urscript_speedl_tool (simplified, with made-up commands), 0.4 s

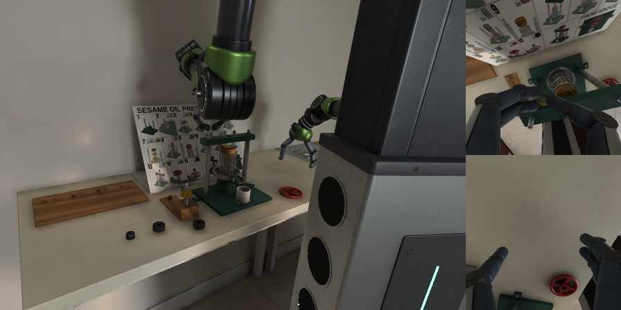R 288 346 1045, 0 100 0, 85 0 -52, 113, tips 0 -66 146, 12 65 147, -12 65 147. L -57 208 873, 0 100 -5, 97 1 26, 7, tips 0 12 129, 12 -9 129, -12 -13 131. Base. Camera 1242, 2 31 95, 100 -8 0

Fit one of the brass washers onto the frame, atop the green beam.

right: speedl(in_tool([0.000, 0.000, 0.000, 0.00, 0.00, 0.00]), a=5)
right: rq_move(25)
right: set_thumb([0.000, 0.000, 0.000])
right: set_index([0.000, 0.000, 0.000])
right: set_middle([0.000, 0.000, 0.000])
left: speedl(in_tool([0.007, 0.217, -0.029, -0.01, 0.10, 0.00]), a=5)
left: rq_move(255)
left: set_thumb([0.000, 0.000, 0.000])
left: set_index([0.000, 0.000, 0.000])
left: set_middle([0.000, 0.000, 0.000])
set_base([0.000, 0.000, 0.000])
